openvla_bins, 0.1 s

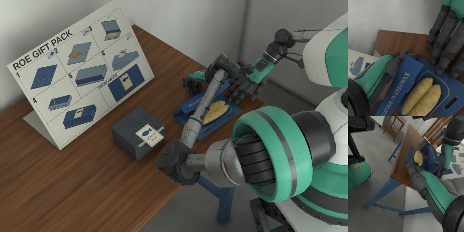R 271 -72 1570, -13 69 71, -77 38 -51, 31, tips 55 104 74, 27 143 97, 4 156 99, -17 145 97, -40 123 85. L 90 -56 1508, -19 79 59, 36 61 -70, 0, tips 64 -96 80, 23 -80 105, 5 -84 111, -14 -78 106, -32 -69 91. Base. Camera 1953, -1 -64 -77

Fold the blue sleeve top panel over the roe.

128 128 128 128 128 128 43 128 128 128 128 128 128 128 128 128 128 128 128 128 128 128 128 128 128 128 128 128 0 128 128 128 128 128 128 128 128 128 128 128 128 128 128 128 128 128 128
